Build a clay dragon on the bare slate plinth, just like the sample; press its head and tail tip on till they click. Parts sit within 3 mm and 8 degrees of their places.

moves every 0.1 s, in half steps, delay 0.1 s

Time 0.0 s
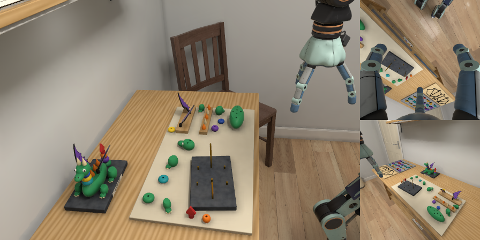C532 R577590414500600500513500401142t500418647i571541647m429541647e651485431

hold
B503498497
B511493490
B522487480
B533480471
B542474463
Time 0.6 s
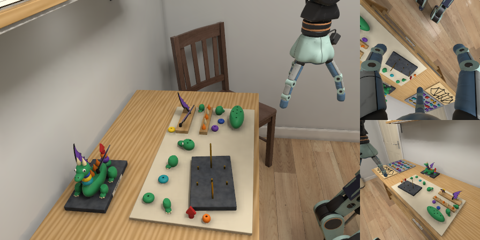C532 R568590422500600500507500400142t500418647i571541647m429541647e641485436

B548470457
B552468453
B552467452
B552467452
B548469456
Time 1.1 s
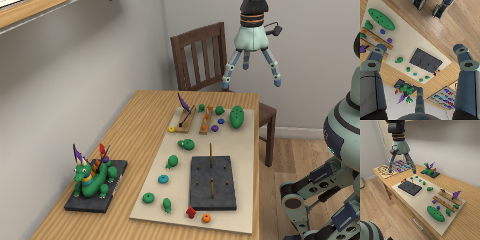C532 R537590454500600500490500400142t500418647i571541647m429541647e613485454

B543472461
B535478468
B527484476
B516491485
hold
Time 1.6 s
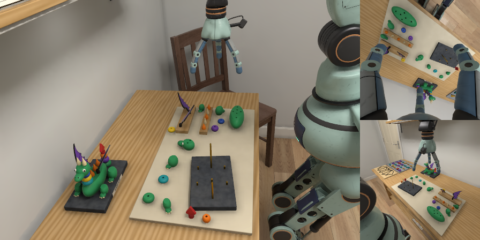C532 R521591477500600500479500402142t500418647i571541647m429541647e597485468

hold
hold
hold
hold
hold
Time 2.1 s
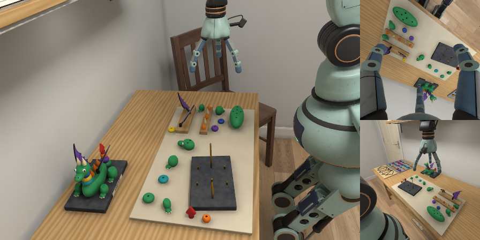C532 R522590476500600500479500402142t500418647i571541647m429541647e597485468

hold
R488512484500498500500t500502500i498499500m502499500
R475524468500496500500t500512500i490494500m510494500
R467530463500494500500i490494500m510494500
R467530460500492500500t500510499i491495499m509495499
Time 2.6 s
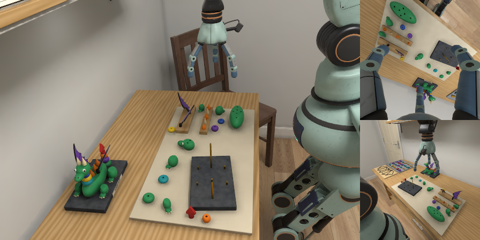C532 R518595471500600500482500402127t500428647i562536647m438536647e591486468

R467530457499490501500t500506499i491495499m509495499
R465532458499490501500t500505500i490495500m510495500
R467532460500490500500t500505500i489494500m511494500
R465532458499490501500t500507500i489494500m511494500
R467532460499490501500t500508500i490494500m510494500
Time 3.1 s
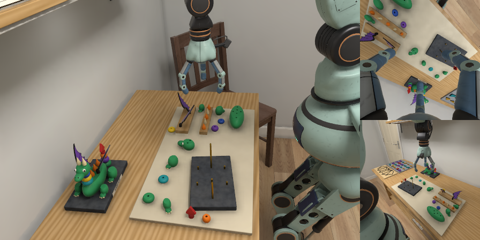C532 R507604458500600500492500400094t500440646i545526646m455526647e578490466

R467532460500488500500t500509500i490494500m510494500
R465532458500488500500t500509500i490494500m510494500
R467532460499488501500t500509500i490494500m510494500
R467532460499488501500t500508500i490494500m510494500
R468534458499488501500t500512500i491495500m509495500
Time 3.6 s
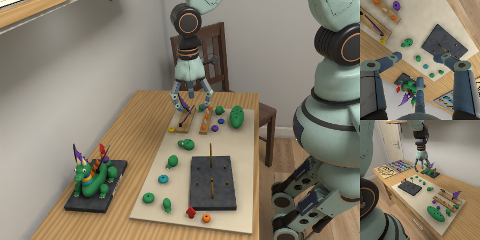C532 R499612448501600500502500400065t500452646i532519647m468519647e566497461

R467534460499486501500t500512500i496497500m504497500
R467534460499486501500t500512500i497498500m503498500
R467534460500486500500t500502500i496498499m504498499
R467534460500486500500t500510497i483490494m517490494
R467534460500486503500t500504499i496498499m504498499
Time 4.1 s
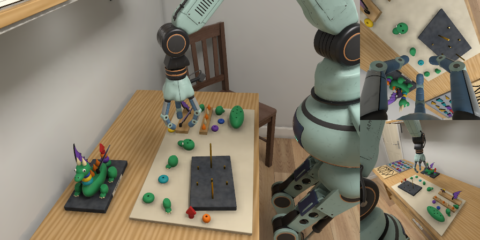C532 R490621437501600500516500401040t500466646i522513645m478513645e555505455

R467534460500488503500t500514496i487492494m513492494
R467532460499488501500t500500502i508505503m492505503
R467534460499486501500
R467536460500486500500
R468536461500488500500
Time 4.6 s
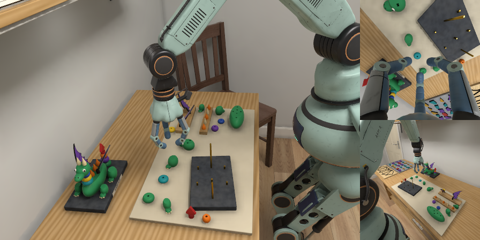C532 R481631426501600500528500404041t500471647i524514646m476514646e545516449

R468534461499490501500
R468536461499488501500
R468536461499488501500
R468536461499490501500
R468538461500490500500
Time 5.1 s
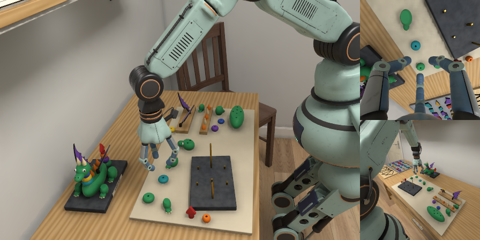C532 R472640415501600500538500407043t500470647i525515647m475515647e537528442

R469540463501492501500
R468542464500492503500
R472542466499492501500
R479540473499494501500
R485534481499496501500
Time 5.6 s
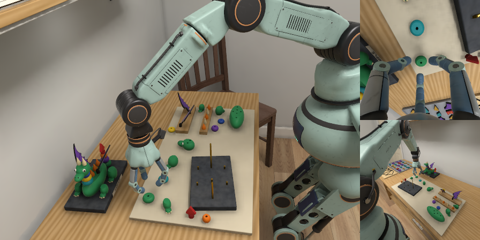C532 R464651406501600500545500411043t500470647i525515647m475515647e531543436

R492520491
hold
hold
hold
hold
R503506497
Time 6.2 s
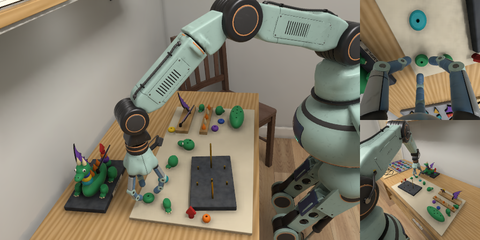C532 R463654405500600500545500411043t500470647i525515647m475515647e531546435

R507512496500500503500
R506518497
R503520500
R500524500
R500520500
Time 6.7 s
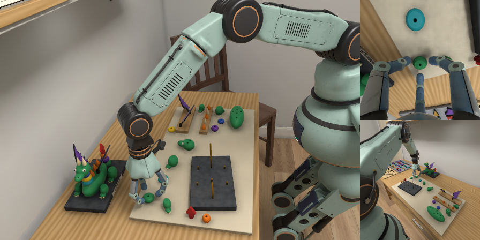C532 R464658404499600500545500411043t500470647i525515647m475515647e530548434

R500512500
hold
hold
hold
Rt500506500i496497500m504497500
hold
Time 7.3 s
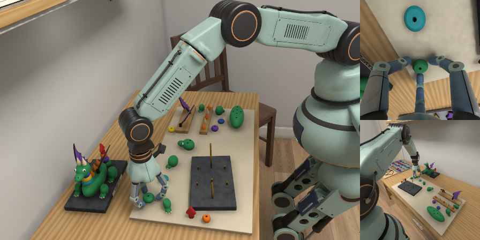C532 R464660404499600500545500411038t500474647i524514647m476514647e530549434

R501500499t500506500i496497500m504497500
Rt500506500i496498500m504498500
Rt500506500i496498500m504498500
Rt500503499i497499499m503498499
Rt500507496i491494495m509494495
Rt500511494i485491492m515491492
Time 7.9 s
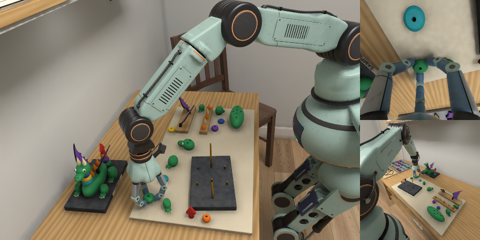C532 R464660404499600500545500411030t500478647i520512647m480512647e530549434

Rt500513493i484490491m517490491
Rt500513494i485491492m516491492
hold
hold
R508480500500498500500
R523460498
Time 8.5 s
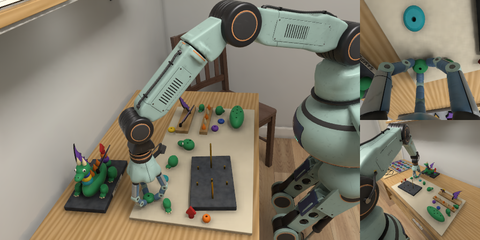C532 R465659404499600500546500411028t500479646i519511646m481512646e531547434

R548444492500496500500
R575438488501492499500
R594438487501490499500
R605444488500488497500
R609450486500488497500
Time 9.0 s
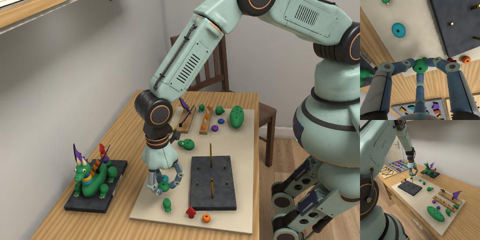C532 R486644402499600500552500415028t500479646i519511646m481512646e543524435

R606456486501488499500
R598470489501490499500
R585484490500494497500m515490492
R557500492500496497500
R531510495
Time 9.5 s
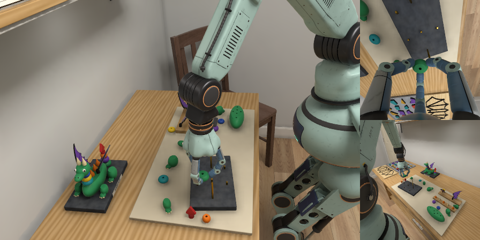C532 R509637399499600500559501419028t500479646i519511646m481511646e555510435

R514510497
hold
hold
R500500500
hold
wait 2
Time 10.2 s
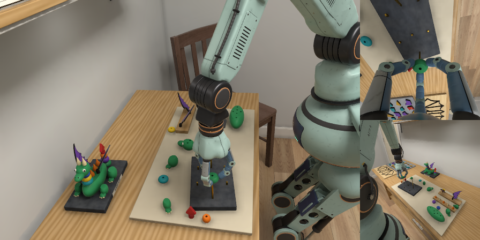C532 R511638398499600500559500419028t500479646i519511646m481511646e555511434

R501506501
R500512503499500501500
R499512501
R499510501
R500510500
R500508500t500512495i486490493m515489492
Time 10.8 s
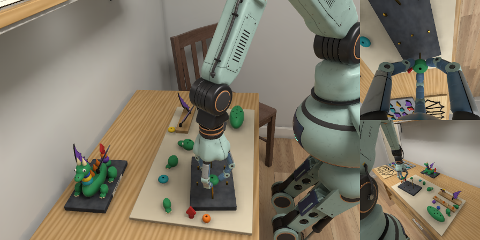C532 R511641399499600500559500419028t500479646i519511646m481511646e554512434

R500504500
R500502500
hold
hold
R500514500
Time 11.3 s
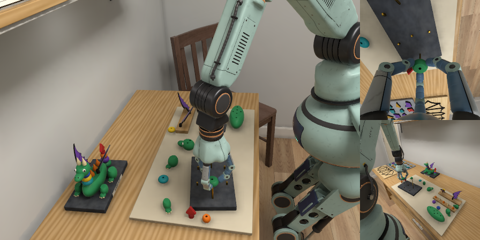C532 R511642399499600500559500419028t500479646i519511646m481511646e554512434

R500530500
R500542500
R500546500
R500542500
R500534500
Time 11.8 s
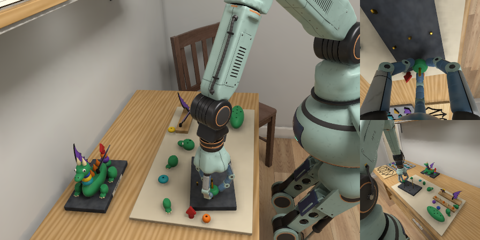C532 R511653399499600500559500419028t500479646i519511646m481511646e549519430

R500524500
R500518500
R500510500
hold
hold
